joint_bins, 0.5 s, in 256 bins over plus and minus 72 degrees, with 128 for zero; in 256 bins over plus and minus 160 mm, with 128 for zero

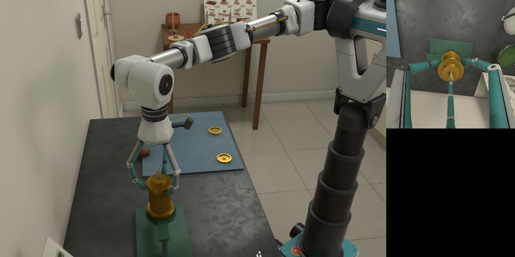R joints 79 15 -64 41 -115 97 163, 716 -108 200, 0 1 -100, 78 63 0, 64, tips 0 -38 198, 34 19 200, -33 19 199. Torso joints 492. Base. Camera 1084 532 831, -51 -68 -53, -80 60 0

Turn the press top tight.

130 128 123 127 132 126 50 107 128 123 129 131 130 128 125 129 128 128 128 128 128
